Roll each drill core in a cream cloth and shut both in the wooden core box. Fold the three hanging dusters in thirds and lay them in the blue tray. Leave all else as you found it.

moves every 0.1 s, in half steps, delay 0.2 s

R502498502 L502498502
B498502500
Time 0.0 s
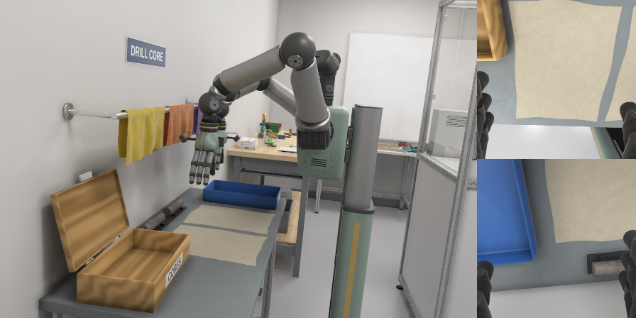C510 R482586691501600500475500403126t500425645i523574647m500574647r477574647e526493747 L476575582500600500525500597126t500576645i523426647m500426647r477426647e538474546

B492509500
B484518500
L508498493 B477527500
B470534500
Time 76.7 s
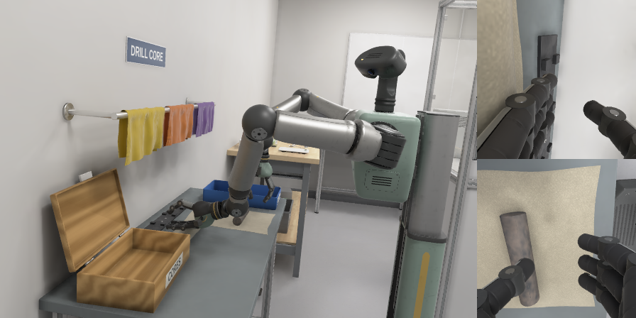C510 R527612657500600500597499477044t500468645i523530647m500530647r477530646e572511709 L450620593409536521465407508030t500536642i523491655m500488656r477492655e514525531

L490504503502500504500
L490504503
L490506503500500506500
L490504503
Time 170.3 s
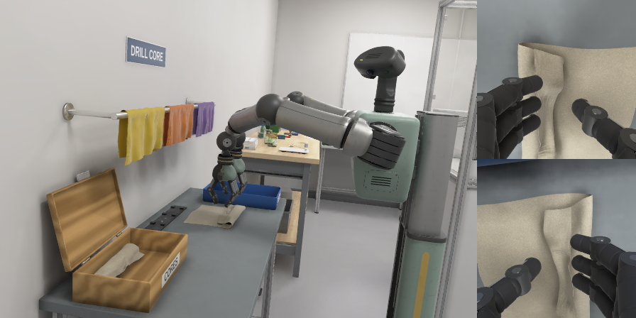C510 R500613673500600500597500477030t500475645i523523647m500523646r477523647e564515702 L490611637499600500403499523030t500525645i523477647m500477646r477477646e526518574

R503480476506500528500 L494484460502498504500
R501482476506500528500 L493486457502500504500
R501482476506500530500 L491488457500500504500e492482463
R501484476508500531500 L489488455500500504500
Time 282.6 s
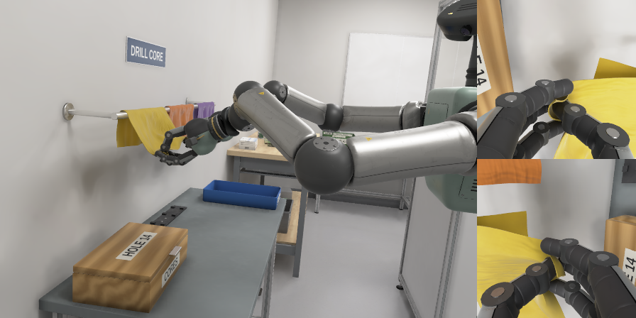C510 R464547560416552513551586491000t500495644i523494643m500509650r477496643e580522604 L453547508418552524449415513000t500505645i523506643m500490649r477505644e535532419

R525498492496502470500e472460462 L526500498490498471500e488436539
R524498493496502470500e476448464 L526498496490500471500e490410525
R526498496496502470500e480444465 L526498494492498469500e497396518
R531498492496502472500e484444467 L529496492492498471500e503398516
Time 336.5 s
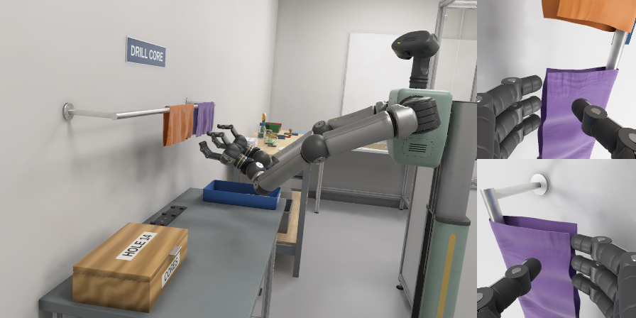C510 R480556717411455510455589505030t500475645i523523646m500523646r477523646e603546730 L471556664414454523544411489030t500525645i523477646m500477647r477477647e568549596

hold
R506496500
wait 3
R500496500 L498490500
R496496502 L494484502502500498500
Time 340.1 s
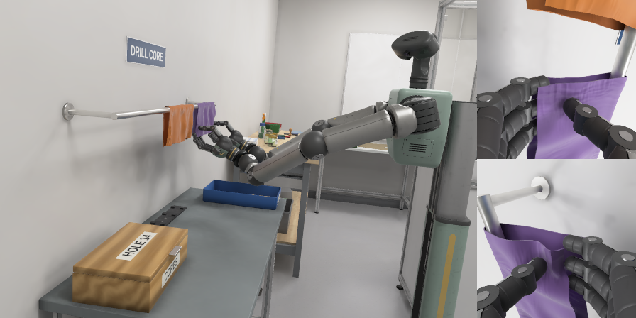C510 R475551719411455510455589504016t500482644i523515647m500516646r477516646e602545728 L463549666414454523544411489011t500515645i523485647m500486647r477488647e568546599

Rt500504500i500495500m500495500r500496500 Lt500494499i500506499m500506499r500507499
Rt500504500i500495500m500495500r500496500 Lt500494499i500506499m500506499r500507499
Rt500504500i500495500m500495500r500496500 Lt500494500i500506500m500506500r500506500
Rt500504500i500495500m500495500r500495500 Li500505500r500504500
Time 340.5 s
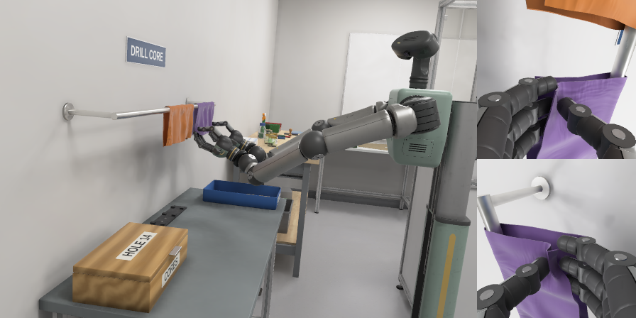C510 R475551719411455510455589504006t500486644i523509647m500510647r477511646e602545728 L463549666414454523544411489000t500510645i523492647m500492647r477495647e568546599

Rt500504500i500495500m500495500r500495500 Lt500499499i500505500m500502499
Rt500504500i500495500m500494500r500495500 Lt500494497i500502499m500506497r500503499
Rt500505500i500495500m500493499r500495500 Lt500489495i500504498m500509496r500504498
Rt500506500r500495500 Lt500485493i500505497m500512496r500506497
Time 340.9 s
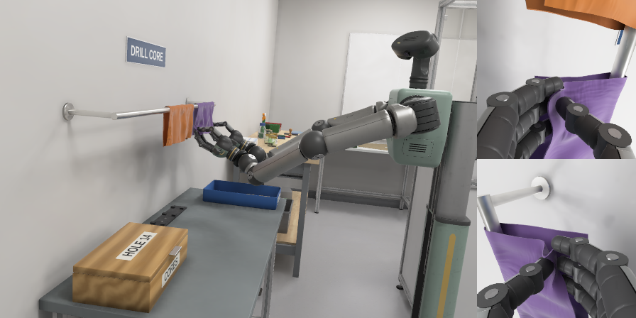C510 R475551719411455510455589504001t500489645i523504647m500507648r477506647e602545728 L463549666414454523544411489000t500508646i523497647m500491648r477499647e568546599

Rt500505498i500498499m500494497r500499499 Lt500484493i500505498m500512495r500506497
Rt500510495i500496498m500490496r500496498 Lm500513495
Rt500515493i500494497m500487495r500494497 Lt500486493
Rt500516493m500486495
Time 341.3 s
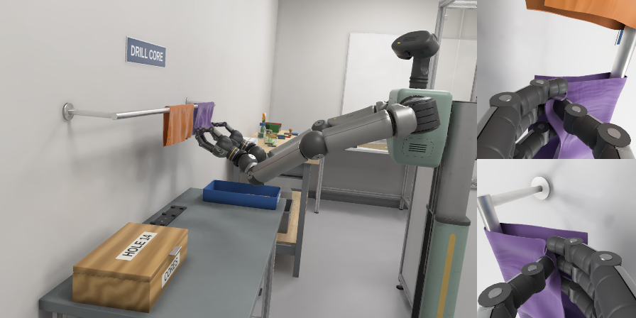C510 R475551719411455510455589504000t500489646i523500646m500507649r477502646e602545728 L463549666414454523544411489000t500505645i523502644m500490649r477505644e568546599

Ri500496498
R504496498m500485494
hold
hold
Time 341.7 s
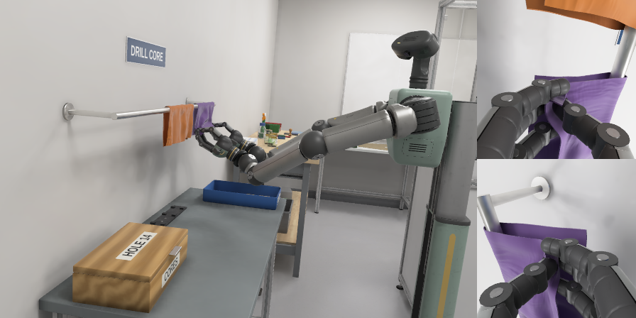C510 R475551719411455510455589504000t500492645i523494644m500509650r477498644e602545728 L463549666414454523544411489000t500505645i523503644m500490649r477506644e568546599

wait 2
Le500494506
hold
Le498486508
R508496498500500494500 L508498497498500492500
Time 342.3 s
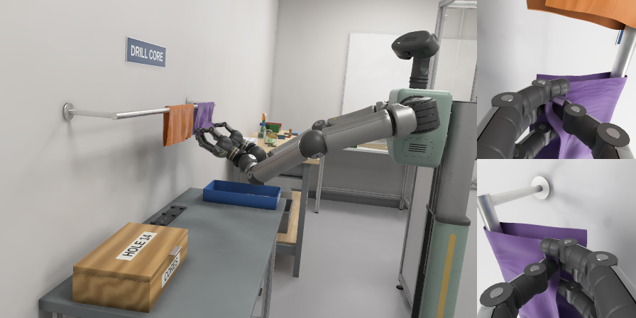C510 R475551719411455510455589504000t500493645i523494644m500509650r477498644e602545728 L463549666414454523544411489000t500505645i523503644m500490649r477506644e567545599

R514494497499500484500 L514492495497500486500
R520490495497500480500 L520490493495500482500
R522488493497500480500 L522490495493500480500
R520490493499500478500 L520490495495500478500
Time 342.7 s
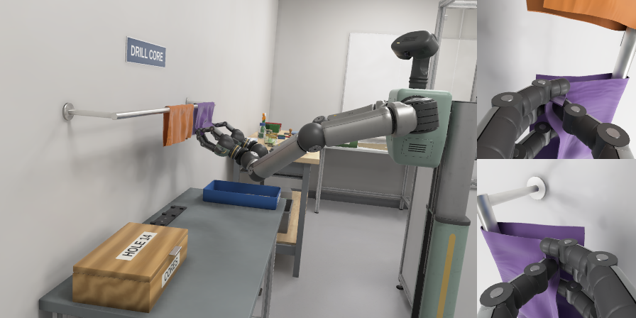C510 R476551719408462511462592504000t500493645i523494644m500509650r477498644e603541734 L464549666411461524538408490000t500505645i523503644m500490649r477506644e565539595

R518492495499500478500 L518492495495500478500
R518492495497500478500 L518492495493502480500
R518492495497500478500e520460535 L520492495493502478500
R518490493497500478500 L520490495493500478500
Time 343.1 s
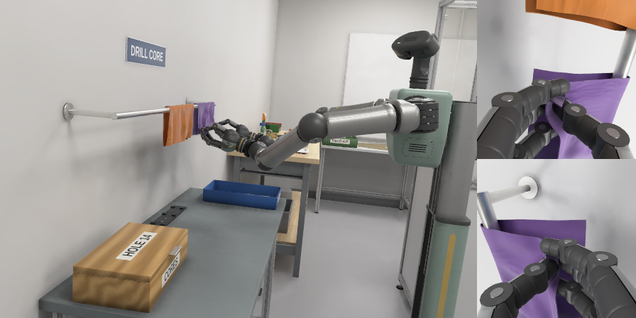C510 R480550718403477512477597502000t500493645i523494643m500509650r477498644e607531746 L468548665406477525522403494000t500505645i523503644m500490649r477506644e562530583

R518492493497500476500 L520492495493500478500
R518492495497500476500 L520492495495502476500
R520490495497500476500 L520492495495502476500
R520492493498500474500 L520492495493500476500
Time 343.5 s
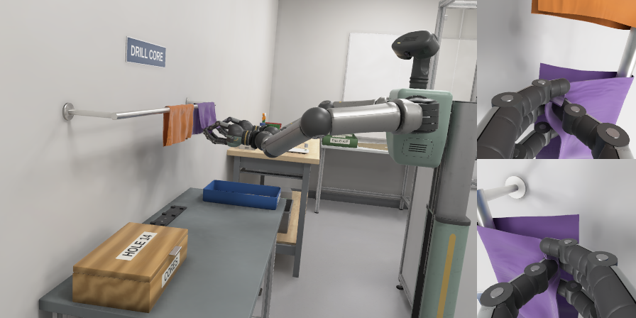C510 R483549717401495512495600500000t500493645i523494643m500509650r477498644e611523754 L472547664404495526505400499000t500505645i523503644m500489649r477506644e562525573

R518490493498500474500 L520492495493500476500
R518492493498500474500 L520492495493502476500
R520492495498500474500 L520492495492502475500
R522494495498502474500 L520494495492500473500
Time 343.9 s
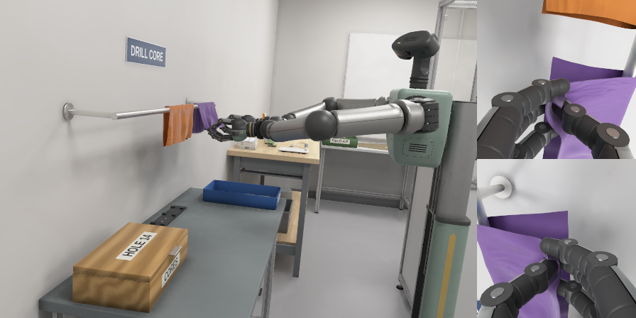C510 R487548716402513512513599498000t500493645i523494643m500509650r477497644e616519759 L476546663404513526487401503000t500504645i523503644m500489649r477506644e563527565

R522496495498502472500 L520496495492500473500
R522496495496502472500 L522496495492500473500
R522496493496502472500 L522496495492498473500
R522496493496502472500 L522496493494498472500
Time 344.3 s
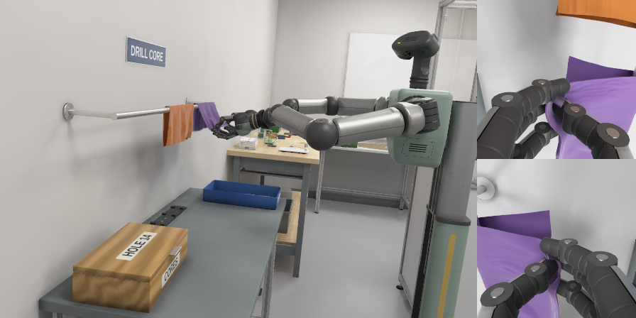C510 R491547715406533513532595496000t500493645i523494643m500509650r477497644e617517761 L480546662409532526469405509000t500504645i523503644m500489649r477506644e565533564

R522496495496502472500 L520496493494498472500
R522498495498502470500 L520498493492500473500e494496566
R522496493498502470500 L522498495490500473500e490478566
R522496493496502474500 L524494501492500475500e481428541
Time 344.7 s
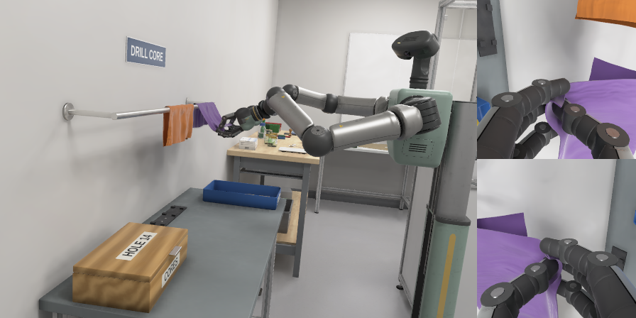C510 R496548713415551512551586492000t500493645i523494643m500509650r477497644e614514758 L484546661417551523450414512000t500504645i523503644m500489649r477506644e565540575

R520496495497502476500 L522496499493500478500e478386503
R520496495497502478500 L517494489493498478500e485378491
R520496493497502476500 L519496489492498473500e494384506
R520498493496502474500e480460467 L521498491492498473500e501396514
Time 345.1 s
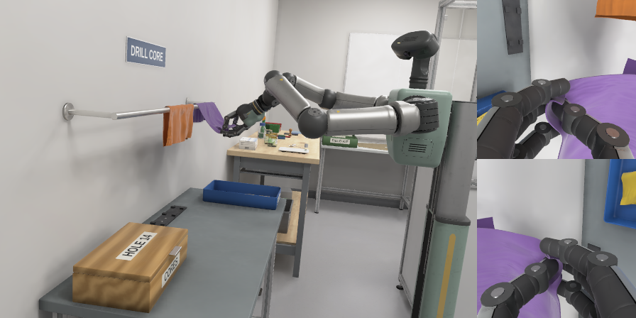C510 R500548713427567512566574489000t500493645i523494643m500509650r477497644e610509752 L489546661427566520436425517000t500504645i523503644m500489649r477506644e561526581

R522498493496502474500e484456465 L522498493494498474500e507412516
R528500494498502474500e488460467 L527500490494498474500e511428517
R535494490497502480500e493460478 L533492492495500478500e511436513
R543500491497502482500e499466488 L541498490495500482500e511448509
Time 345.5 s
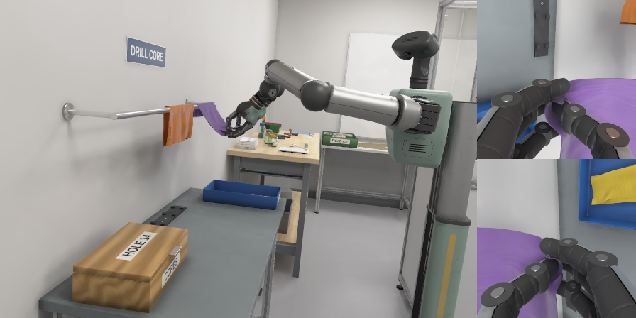C510 R505548711441580510579560486000t500493645i523494643m500509650r477497644e606502746 L493546659441579515423439519000t500504645i523503644m500489649r477506644e561504582

R545500489497502484500e503470490 L545500489495500484500e510456505
R545500489497502484500e503470490 L547500489495500484500e510462503
R545502489497502484500e503472490 L545502487495498484500e510466505
R543500489497502484500e502476492 L543502489497498484500e512468505
